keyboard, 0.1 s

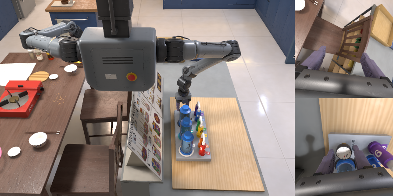R 200 1208 1301, 0 100 0, 98 0 17, 50. L -432 975 1706, 24 83 51, 92 -36 14, 94. Base. Camera 1304, -2 65 76, 100 2 0

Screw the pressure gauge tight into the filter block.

R> x18
